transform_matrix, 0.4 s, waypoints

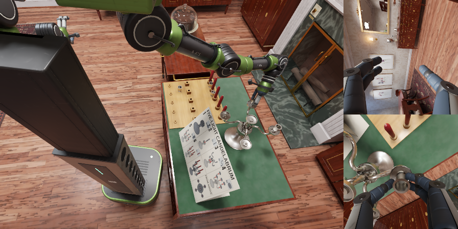R 307 -759 1021, -3 1 -100, 95 -30 -4, 21, tips 0 -20 144, 12 18 146, -12 18 146. L 502 325 1233, 95 24 -18, -17 -4 -98, 80, tips 0 49 146, 12 -48 147, -12 -48 147. Base. Camera -347 -345 1817, 53 5 -85, 12 -99 2
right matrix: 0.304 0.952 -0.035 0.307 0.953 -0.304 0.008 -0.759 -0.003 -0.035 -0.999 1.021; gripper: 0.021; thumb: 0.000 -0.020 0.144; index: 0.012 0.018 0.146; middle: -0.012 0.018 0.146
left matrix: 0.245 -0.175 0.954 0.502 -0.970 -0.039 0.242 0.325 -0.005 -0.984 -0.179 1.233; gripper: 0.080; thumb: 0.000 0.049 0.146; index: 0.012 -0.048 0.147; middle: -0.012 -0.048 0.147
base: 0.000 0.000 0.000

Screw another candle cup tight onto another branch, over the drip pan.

right matrix: -0.428 0.903 -0.035 0.307 0.903 0.429 0.010 -0.759 0.024 -0.027 -0.999 1.020; gripper: 0.022; thumb: 0.000 -0.021 0.144; middle: -0.012 0.019 0.146
left matrix: 0.245 -0.174 0.954 0.502 -0.970 -0.041 0.241 0.325 -0.003 -0.984 -0.179 1.233; index: 0.012 -0.048 0.146; middle: -0.012 -0.048 0.146
